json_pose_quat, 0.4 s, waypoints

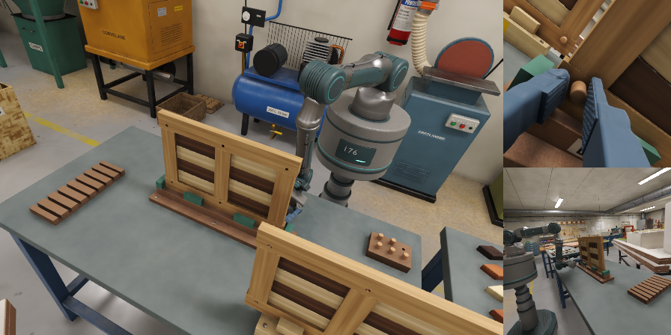R 624 -185 848, 100 -7 2, -7 -93 37, 20. Base. Camera 1248 -82 1535, -74 -24 -63, -39 92 10
{"arm": {"position": [0.624, -0.185, 0.848], "rotation": [0.159, 0.691, 0.109, 0.697], "gripper": 0.020}, "base": [0.000, 0.000, 0.000]}

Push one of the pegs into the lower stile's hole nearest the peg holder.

{"arm": {"position": [0.592, -0.185, 0.849], "rotation": [0.159, 0.691, 0.108, 0.697]}}
